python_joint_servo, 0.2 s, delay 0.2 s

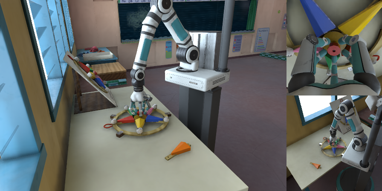R joints 13 28 133 0 19 38, 419 -80 66, 0 0 -100, 64 -77 0, 46, tips 0 -31 146, 30 -10 146, 18 25 146, -18 26 146, -30 -10 146. Torso joints 705. Base. Camera 1074 771 610, -58 -72 -37, -76 64 -5
arm.servo_j([0.220, 0.482, 2.326, -0.004, 0.335, 0.665])
arm.gripper.move(0.046)
arm.move_thumb(0.000, -0.031, 0.146)
arm.move_index(0.030, -0.010, 0.146)
arm.move_middle(0.018, 0.025, 0.146)
arm.move_ring(-0.018, 0.026, 0.146)
arm.move_little(-0.030, -0.010, 0.146)
torso.move(0.705)
base.move(0.000, 0.000, 0.000)

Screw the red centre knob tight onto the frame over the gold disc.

arm.servo_j([0.224, 0.483, 2.326, 0.005, 0.335, -0.183])
arm.move_middle(0.019, 0.026, 0.146)
arm.move_ring(-0.019, 0.025, 0.147)
